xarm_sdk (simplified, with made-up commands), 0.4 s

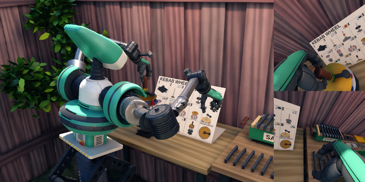R 391 -392 302, 5 16 -99, 94 -34 -1, 34, tips 15 22 124, 24 71 126, 6 71 126, -10 40 66, -22 39 59. L 408 50 352, 0 0 -100, -96 -29 0, 39, tips 15 -20 124, 24 -73 125, 6 -74 125, -10 -40 66, -22 -39 59. Base. Camera -680 -1113 888, 62 70 -36, 74 -67 -5
right.set_servo_cartesian([390.6, -392.4, 301.7, -179.5, -9.9, 70.0])
right.set_gripper_position(300)
right.move_thumb(15.1, 22.4, 124.4)
right.move_index(23.8, 71.1, 125.6)
right.move_middle(5.9, 71.4, 125.5)
right.move_ring(-9.8, 40.1, 65.9)
right.move_little(-21.6, 38.9, 59.4)
left.set_servo_cartesian([407.7, 50.1, 352.4, 180.0, -0.1, -73.4])
left.set_gripper_position(345)
left.move_thumb(15.1, -19.6, 124.1)
left.move_index(23.9, -73.5, 125.4)
left.move_middle(6.2, -73.8, 124.9)
left.move_ring(-9.8, -40.3, 66.1)
left.move_little(-21.7, -39.1, 59.4)
base.move(0.0, 0.0, 0.0)

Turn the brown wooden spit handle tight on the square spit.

right.set_servo_cartesian([390.5, -392.3, 302.0, -179.5, -9.9, 69.9])
right.set_gripper_position(297)
right.move_thumb(15.3, 23.2, 124.4)
right.move_ring(-9.9, 40.3, 65.8)
right.move_little(-20.9, 39.6, 58.6)
left.set_servo_cartesian([406.6, 50.4, 352.3, 180.0, -0.1, -76.6])
left.set_gripper_position(232)
left.move_thumb(15.2, -26.3, 124.1)
left.move_index(24.0, -64.8, 125.4)
left.move_middle(6.2, -66.9, 124.9)
left.move_ring(-9.9, -40.6, 65.3)
left.move_little(-21.5, -39.2, 59.5)
base.move(0.0, -0.1, 0.0)
